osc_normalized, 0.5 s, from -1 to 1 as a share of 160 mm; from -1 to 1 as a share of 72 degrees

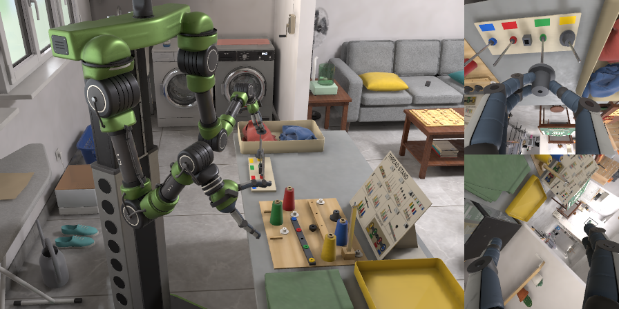R 540 -168 1231, 62 61 -50, -20 73 65, 126, tips 0 -75 146, 12 74 147, -12 74 147. L 87 741 1045, 33 13 -94, -36 93 0, 20, tips 0 19 145, 12 -18 146, -12 -19 147. Base. Camera 1007 -1124 1932, -45 77 -45, 87 50 0

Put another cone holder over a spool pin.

[0.000, 0.000, 0.000, 0.000, 0.000, 0.000, -1.00, 0.000, 0.000, 0.000, 0.000, 0.000, 0.000, 0.000, 0.000, 0.000, -0.003, -0.004, -0.238, -0.004, 0.008, 0.000, 0.92, 0.000, 0.000, 0.000, 0.000, 0.000, 0.000, 0.000, 0.000, 0.000, 0.000, 0.000, 0.000]
